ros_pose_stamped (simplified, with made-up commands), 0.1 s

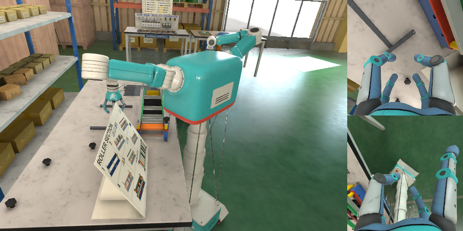R 272 -423 1068, 1 1 -100, -99 12 -1, 32, tips 0 -23 123, 92 0 112, 0 23 123, -94 0 111. L 289 391 991, 1 0 -100, -56 -83 -1, 53, tips 0 34 123, 34 0 123, 0 -33 123, -34 0 123. Base. Camera -652 960 1586, 58 -65 -49, -72 -69 6
right_pose: {position: {x: 0.2722, y: -0.4225, z: 1.0677}, orientation: {x: -0.664, y: 0.748, z: 0.001, w: 0.005}}
right_gripper: {position: 0.0318}
right_thumb: {thumb_x: 0.0000, thumb_y: -0.0225, thumb_z: 0.1232}
right_index: {index_x: 0.0922, index_y: 0.0000, index_z: 0.1120}
right_middle: {middle_x: 0.0000, middle_y: 0.0227, middle_z: 0.1230}
right_ring: {ring_x: -0.0938, ring_y: 0.0000, ring_z: 0.1107}
left_pose: {position: {x: 0.2890, y: 0.3911, z: 0.9907}, orientation: {x: -0.956, y: 0.294, z: -0.002, w: 0.002}}
left_gripper: {position: 0.0532}
left_thumb: {thumb_x: 0.0000, thumb_y: 0.0335, thumb_z: 0.1227}
left_index: {index_x: 0.0337, index_y: 0.0000, index_z: 0.1230}
left_middle: {middle_x: 0.0000, middle_y: -0.0331, middle_z: 0.1227}
left_ring: {ring_x: -0.0335, ring_y: 0.0000, ring_z: 0.1228}
base: {forward: 0.0000, left: 0.0000, turn_left: 0.000}

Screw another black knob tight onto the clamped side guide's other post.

right_pose: {position: {x: 0.2725, y: -0.4226, z: 1.0676}, orientation: {x: -0.664, y: 0.748, z: 0.000, w: 0.005}}
right_gripper: {position: 0.0323}
right_index: {index_x: 0.0961, index_y: 0.0000, index_z: 0.1081}
right_middle: {middle_x: 0.0000, middle_y: 0.0233, middle_z: 0.1226}
right_ring: {ring_x: -0.0969, ring_y: 0.0000, ring_z: 0.1076}
left_pose: {position: {x: 0.2823, y: 0.4213, z: 0.9856}, orientation: {x: -0.976, y: 0.218, z: -0.002, w: 0.003}}
left_gripper: {position: 0.0528}
left_thumb: {thumb_x: 0.0000, thumb_y: 0.0336, thumb_z: 0.1227}
left_index: {index_x: 0.0341, index_y: 0.0000, index_z: 0.1229}
left_middle: {middle_x: 0.0000, middle_y: -0.0332, middle_z: 0.1226}
left_ring: {ring_x: -0.0339, ring_y: 0.0000, ring_z: 0.1225}
base: {forward: 0.0001, left: 0.0000, turn_left: 0.000}
